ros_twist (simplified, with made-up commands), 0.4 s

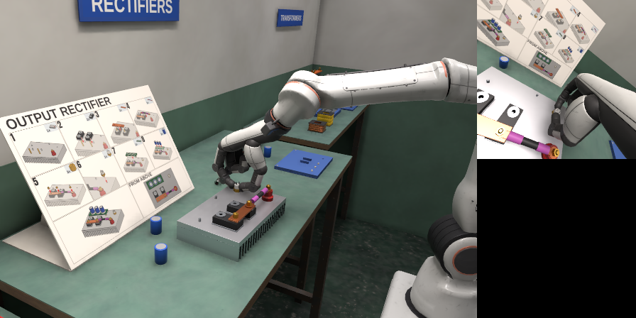R 568 150 49, 1 1 -100, 100 -9 0, 1, tips 24 50 155, 26 82 157, 9 63 89, -14 60 80, -31 59 73. Base. Camera 155 951 476, 43 -83 -36, -87 -48 6

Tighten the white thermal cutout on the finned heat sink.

twist: {linear: {x: 0.000, y: 0.001, z: 0.000}, angular: {x: 0.00, y: 0.01, z: -1.31}}
gripper: {position: 0.000}
thumb: {thumb_x: 0.000, thumb_y: 0.000, thumb_z: 0.000}
index: {index_x: 0.000, index_y: 0.000, index_z: 0.000}
middle: {middle_x: 0.000, middle_y: 0.000, middle_z: 0.000}
ring: {ring_x: 0.000, ring_y: 0.000, ring_z: 0.000}
little: {little_x: 0.000, little_y: 0.000, little_z: 0.000}
cmd_vel: {linear: {x: 0.000, y: 0.000}, angular: {z: 0.000}}
